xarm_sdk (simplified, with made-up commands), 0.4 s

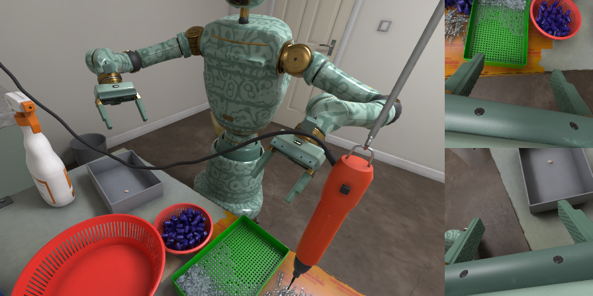R 609 -93 867, 16 70 -69, 98 -22 0, 99. L 573 383 866, 69 -18 -70, -25 -97 0, 88. Camera 953 473 1177, -72 -44 -53, -57 81 10
right.set_servo_cartesian([609.2, -93.3, 867.3, 179.6, -46.0, 77.8])
right.set_gripper_position(763)
left.set_servo_cartesian([573.0, 382.7, 865.6, 179.7, -45.8, -14.0])
left.set_gripper_position(678)

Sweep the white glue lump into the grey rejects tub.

right.set_servo_cartesian([602.7, -107.8, 874.4, 179.7, -46.0, 77.8])
left.set_servo_cartesian([573.1, 383.0, 865.5, 179.7, -45.8, -14.0])
